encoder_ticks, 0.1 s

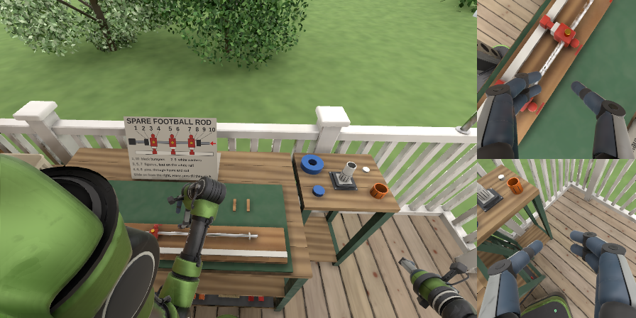R joints 27 -11 132 47 -85 75, 500 -330 185, 68 -22 -70, -30 -95 0, 42, tips 0 -30 145, 12 29 147, -12 29 146. L joints 13 -8 122 -46 -93 -159, 338 412 105, -39 29 -88, 57 82 2, 46, tips 0 32 146, 12 -32 147, -12 -31 147. Torso joints 630. Base. Head 29 47. Camera 101 38 837, 60 33 -73, 48 -88 0
2359,1922,3552,2578,1082,2898,42,0,-30,145,12,29,147,-12,29,146,2193,1954,3435,1528,988,236,46,0,32,146,12,-32,147,-12,-31,147,630,0,0,2048,2372,2582

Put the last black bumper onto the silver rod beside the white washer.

2359,1922,3553,2577,1082,2899,43,0,-30,145,12,29,146,-12,29,146,2376,1965,3440,1600,1048,207,40,0,30,146,12,-29,147,-12,-29,147,630,0,0,2048,2372,2582
